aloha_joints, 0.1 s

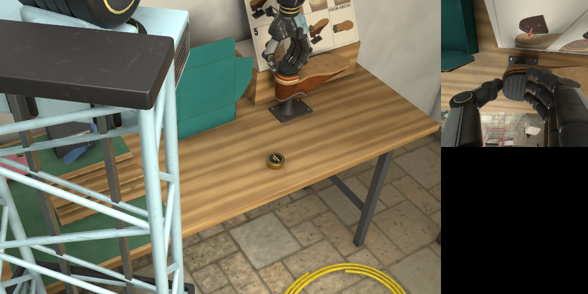R joints 15 87 -7 54 11 38 26, 852 -273 199, 2 -2 -100, 64 -76 3, 45, tips 0 -35 176, 30 31 178, 0 33 178, -30 32 178. Torso joints 954. Base. Camera -554 -277 1095, 74 10 -67, 16 -99 2
[0.270, 1.510, -0.126, 0.941, 0.185, 0.670, 0.450, 0.29, 0.000, -0.035, 0.176, 0.030, 0.031, 0.178, 0.000, 0.033, 0.178, -0.030, 0.032, 0.178, 0.954, 0.000, 0.000, 0.000]

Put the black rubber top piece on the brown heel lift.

[0.270, 1.517, -0.127, 0.935, 0.184, 0.668, 0.450, 0.19, 0.000, -0.012, 0.169, 0.030, 0.020, 0.175, 0.000, 0.019, 0.175, -0.030, 0.020, 0.175, 0.954, 0.000, 0.000, 0.000]
